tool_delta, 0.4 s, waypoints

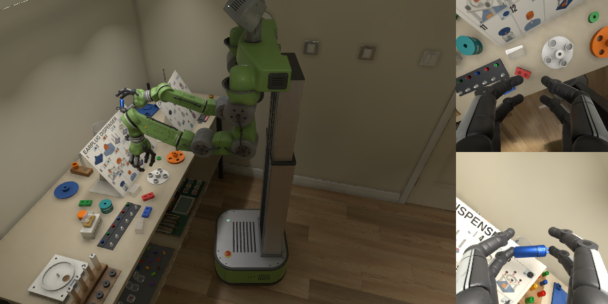R -562 830 1391, -96 26 7, -10 -58 81, 55, tips 18 -36 146, 18 35 147, -18 36 146, -18 -36 146. L -400 970 1070, 0 100 0, 65 0 76, 28, tips 18 22 147, 18 -22 146, -18 -22 146, -18 22 146. Base. Camera 1150, -1 64 77, 100 1 0

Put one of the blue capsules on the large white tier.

R460363441489515451501t500500501i500500500m500472493r500528493 L500500500500500500501t500500500i500500500m500500500r500500500 B500500500
